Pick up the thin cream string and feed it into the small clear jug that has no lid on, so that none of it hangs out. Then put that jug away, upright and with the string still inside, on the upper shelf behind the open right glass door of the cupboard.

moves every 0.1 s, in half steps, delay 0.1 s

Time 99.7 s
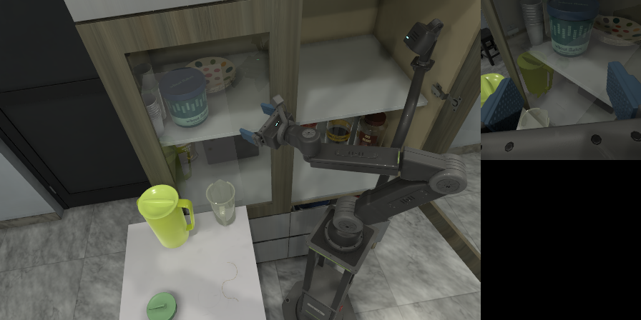C549 R494669430425515564561480577094

hold
R498500498489504508500
R495502495471508520500
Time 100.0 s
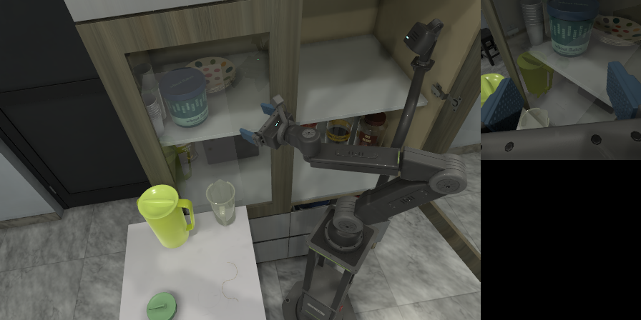C549 R494669430425515564562484577094

R489504492451514533500
R485506490432522547500
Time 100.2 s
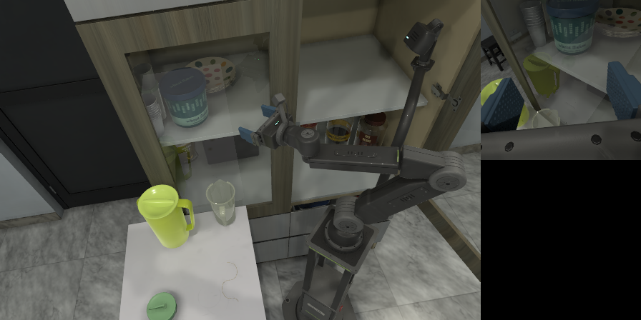C549 R493669429426517565566504575094

R482508487421526553500
R480510485419528557500
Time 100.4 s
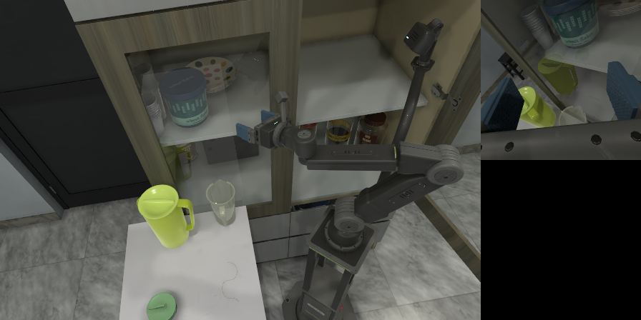C549 R492670428428521566569537563094

R480512485419530557500
R480514485417532556500
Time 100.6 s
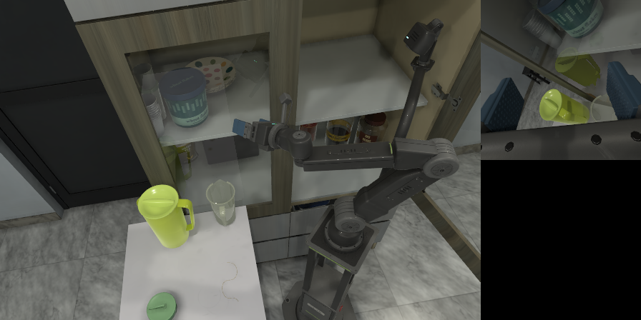C549 R489671426431526567564566540094

R480514485417534556500
R478516485417538554500
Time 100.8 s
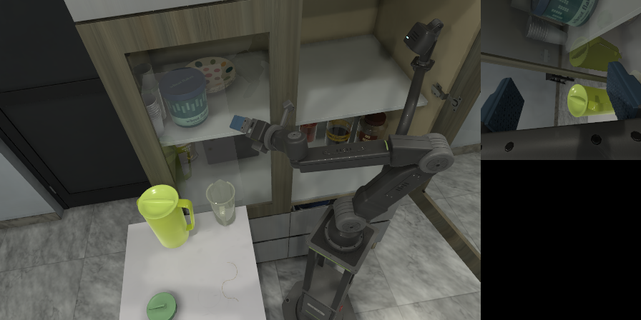C549 R487672424433532567551586510094

R478518485419540553500
R476520482419540553500
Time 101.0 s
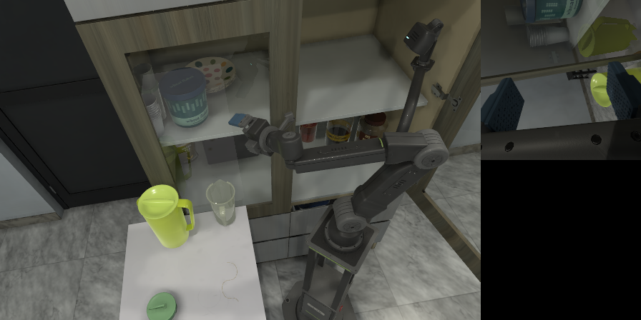C549 R485674423435539566532592477094

R476520482420542551500
R477522480418546549500
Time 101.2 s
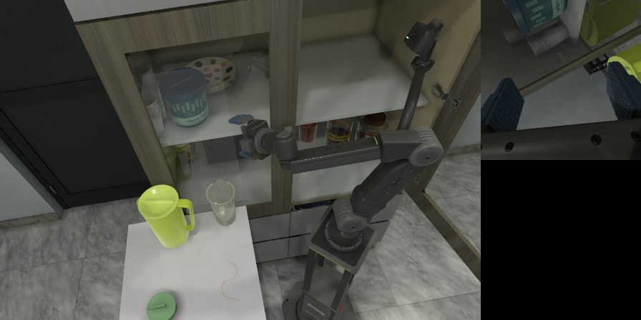C549 R482676421437545563509585448094

R475522480418548547500
R473524480421550545500
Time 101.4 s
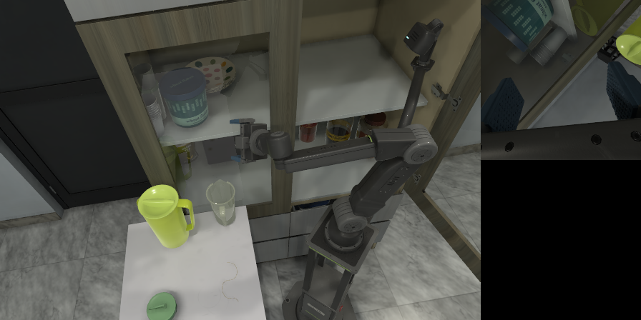C549 R480679419439553559485565426094

R475524478421554543500
R473524476419556541500
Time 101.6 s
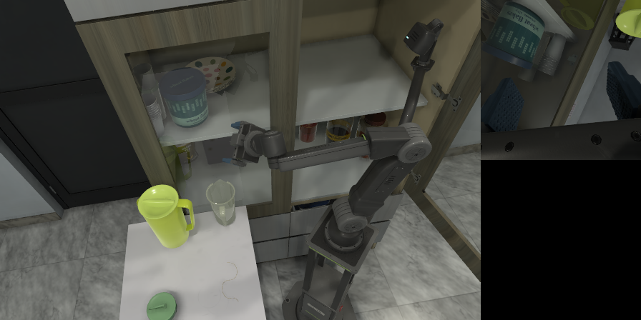C549 R477681417441560555461538416094

R473524476420556537500
R471526476420558533500
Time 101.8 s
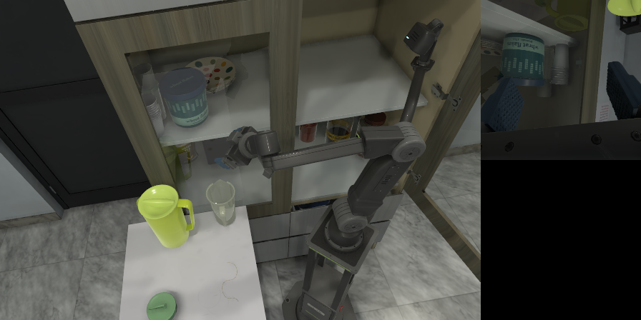C549 R474684414443567548441507420094

R472526474421562529500
R472526472422564525500
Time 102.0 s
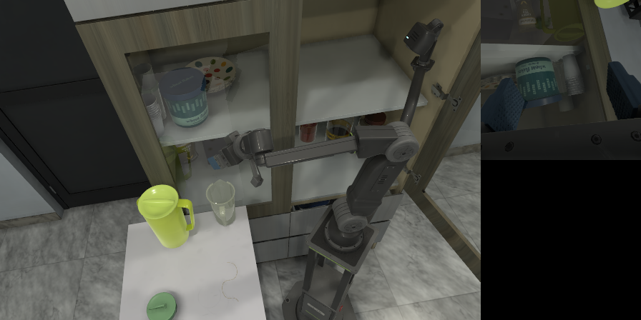C549 R471687411445573540425478437094

R472524472422566521500
R470524469423568517500
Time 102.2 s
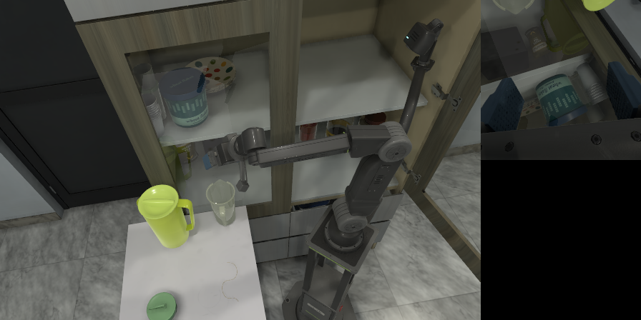C549 R468689408447579531416458466094

R470524469423570513500
R470524469422570509500
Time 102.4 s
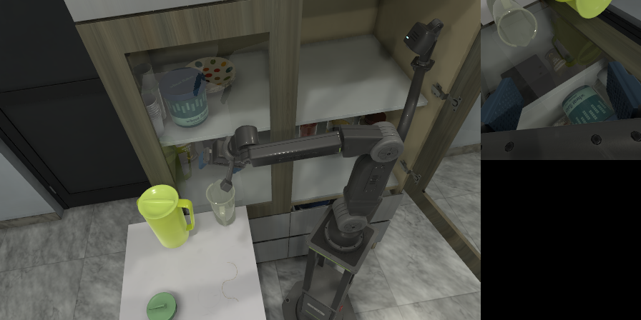C549 R465692405450584521414449501094

R470522467423570503500
R471520465424572497500
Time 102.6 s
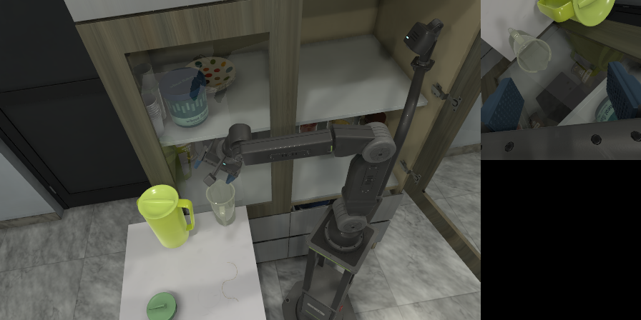C549 R462694402452587509420453537094

R473518466428570491500
R472518468431568488500
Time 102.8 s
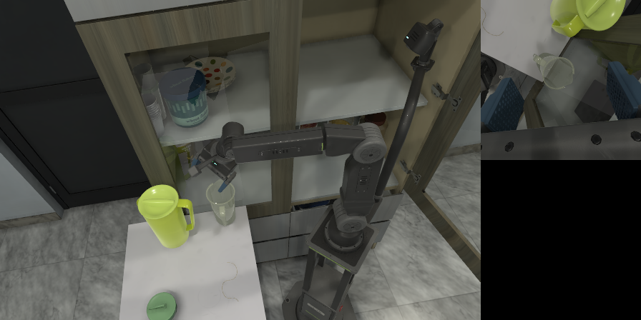C549 R459696398456590497433468567094

R477514474441558487500
R483510481457542488500
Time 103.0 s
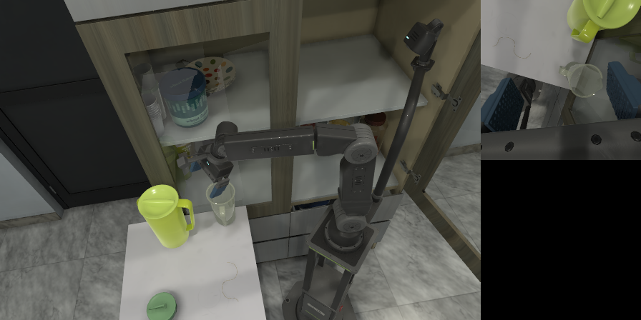C549 R456698395458590487449489585094

R490504488475524492500
hold
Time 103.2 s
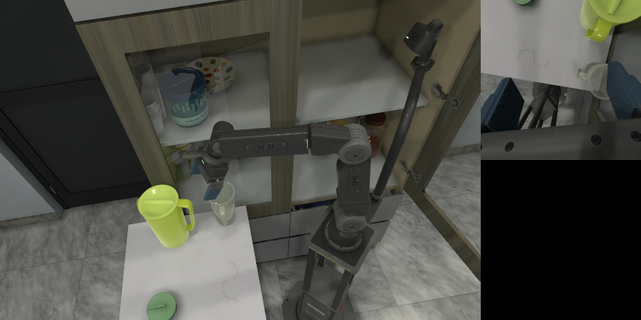C549 R455699394459589481457499590094

hold
R502504498502498500495
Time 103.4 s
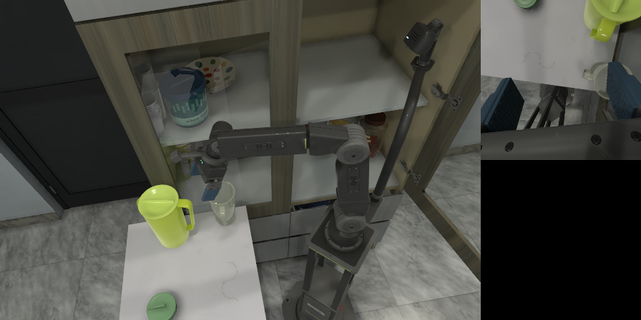C549 R455698394459589481458500591094

R505522491502496498500
R509544481500490498487
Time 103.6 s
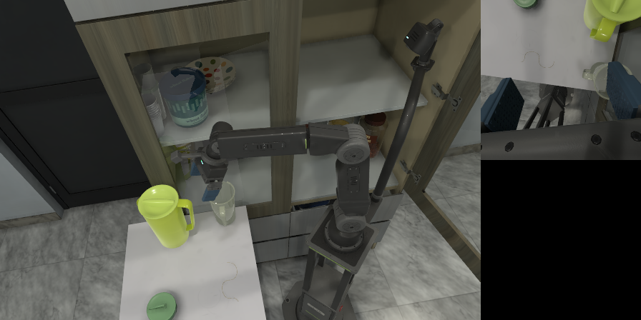C549 R455700393460590481457500590094

R512570471500484498500
R517588464502482498480
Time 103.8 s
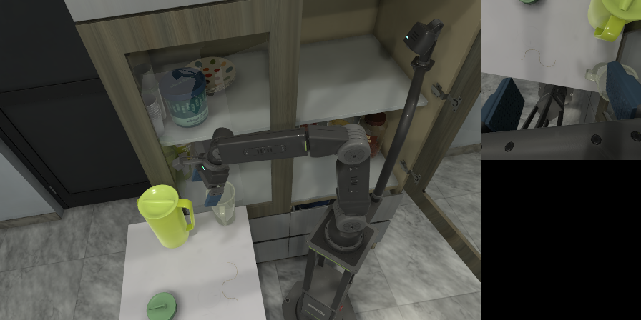C549 R456707390462590479452500588084

R520598459502480498500
R521600457502478498489
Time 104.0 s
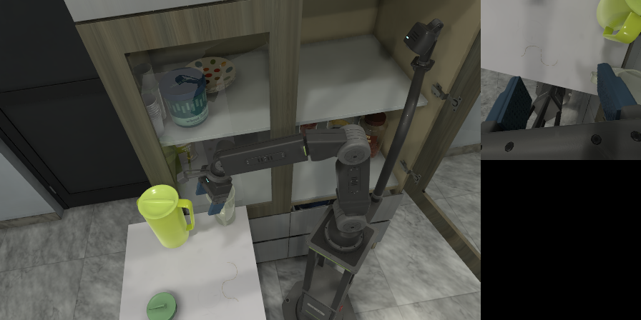C549 R458717386464590477446500584073

R521602457503478496500
R520602459503480496491
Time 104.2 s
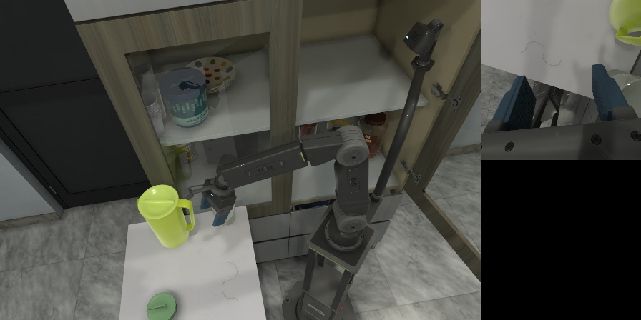C549 R460728381467591475439499580064

R521600457503480496500
R521600457502478498491
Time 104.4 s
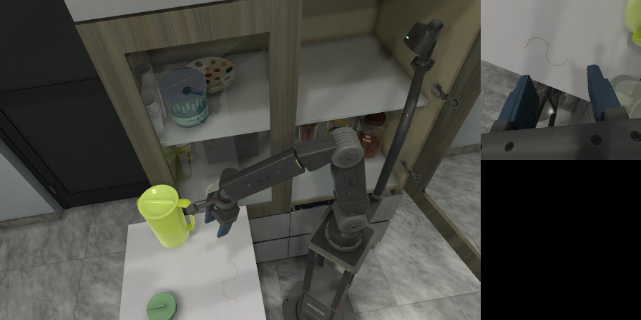C549 R462739377470592474434499575055

R520600459500478498500
R520602459501480496492
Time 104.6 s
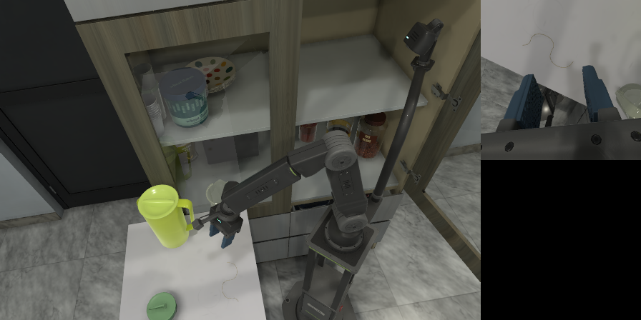C549 R464750372472592472428500569046

R518602460503482496500
R517602466505484497495
